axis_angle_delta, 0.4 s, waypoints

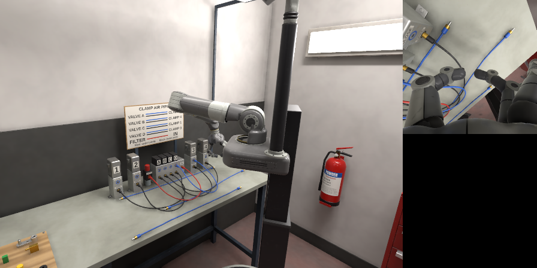R 298 -396 133, -20 -5 -98, -97 -13 20, 17, tips 0 -21 158, 30 125 157, 0 19 160, -30 125 157. Base. Camera -36 1106 720, 29 -92 -27, -95 -30 2

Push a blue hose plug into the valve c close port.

position: -1.6 -4.8 -0.8; rotation: 0.36 -0.12 -0.93 26.8; gripper: 1.7; thumb: 0.0 0.0 0.0; index: 0.0 0.0 0.0; middle: 0.0 0.0 0.0; ring: 0.0 0.0 0.0
base: 0.0 0.0 0.0
